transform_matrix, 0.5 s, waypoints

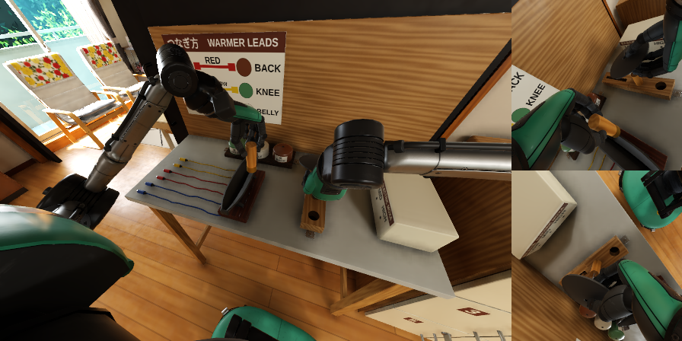R 470 1 173, 93 19 -32, -30 -11 -95, 12, tips 16 34 124, 23 61 125, 4 60 125, -12 56 121, -28 58 109. L 443 187 202, 1 1 -100, -86 52 -1, 19, tips 15 -30 124, 21 -66 126, 4 -62 125, -13 -58 122, -28 -60 109. Base. Camera 142 33 464, 64 30 -71, 38 -92 -5
right matrix: 0.219 -0.303 0.927 0.470 -0.975 -0.113 0.193 0.001 0.046 -0.946 -0.320 0.173; gripper: 0.012; thumb: 0.016 0.034 0.124; index: 0.023 0.061 0.125; middle: 0.004 0.060 0.125; ring: -0.012 0.056 0.121; little: -0.028 0.058 0.109
left matrix: -0.518 -0.856 0.010 0.443 -0.856 0.518 0.006 0.187 -0.010 -0.006 -1.000 0.202; gripper: 0.019; thumb: 0.015 -0.030 0.124; index: 0.021 -0.066 0.126; middle: 0.004 -0.062 0.125; ring: -0.013 -0.058 0.122; little: -0.028 -0.060 0.109
base: 0.000 0.000 0.000

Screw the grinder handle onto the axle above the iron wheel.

right matrix: 0.560 0.027 0.828 0.471 -0.825 -0.078 0.560 -0.008 0.080 -0.997 -0.021 0.156; gripper: 0.000; thumb: 0.016 0.069 0.107; index: 0.020 0.038 0.114; middle: 0.005 0.048 0.120; ring: -0.012 0.050 0.119
left matrix: -0.517 -0.856 0.011 0.442 -0.856 0.517 0.006 0.187 -0.011 -0.006 -1.000 0.203; gripper: 0.004; thumb: 0.017 -0.050 0.117; index: 0.020 -0.053 0.122; middle: 0.005 -0.056 0.123
